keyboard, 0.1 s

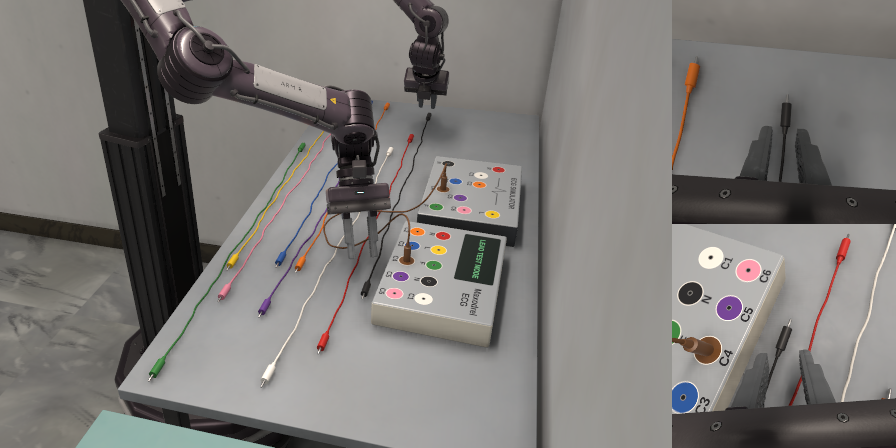R 46 688 983, 9 83 -55, -99 0 -16, 29. L 248 688 1690, 14 84 53, 97 0 -26, 22. Base. Camera 751, 0 54 84, 100 0 0

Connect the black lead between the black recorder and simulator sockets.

R> f1 s2 k1 L> d1 f1 w2 i1
